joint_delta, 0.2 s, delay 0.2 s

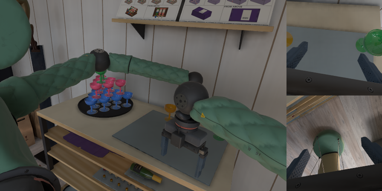R joints 96 59 -79 141 -76 98 -97, 483 -206 234, 0 0 -100, 0 -100 0, 110. L joints 102 20 -105 78 76 -67 64, 1008 6 183, 49 1 -87, 2 -100 0, 108. Torso joints 644. Base. Camera 81 -407 611, 68 63 -37, 69 -72 6

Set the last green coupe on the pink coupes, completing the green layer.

R501499500500501500501500 L469395502380503516480500 B500500500
